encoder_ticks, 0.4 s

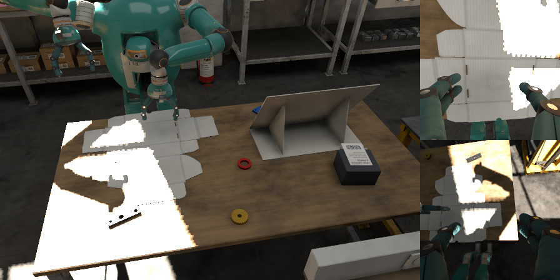R joints 137 88 -101 122 -79 71 -29, 450 -230 303, 44 8 -89, 2 -100 -8, 103, tips 0 -61 146, 12 59 147, -12 59 147. L joints 92 41 -66 87 -95 87 -26, 525 52 108, 9 -9 -99, -1 -100 9, 102, tips 0 61 146, 12 -58 147, -12 -58 147. Torso joints 471. Base. Camera 1594 70 902, -74 13 -66, 17 99 0
3602,3049,904,3441,1153,2860,1718,103,0,-61,146,12,59,147,-12,59,147,3090,2509,1292,3035,966,3039,1757,102,0,61,146,12,-58,147,-12,-58,147,471,0,0,2048

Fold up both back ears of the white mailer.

3464,2883,871,3231,1249,2760,1597,76,0,-50,145,12,41,142,-12,41,142,3017,2590,1346,2890,1055,2991,1520,75,0,50,146,12,-40,141,-12,-39,140,471,0,0,2048
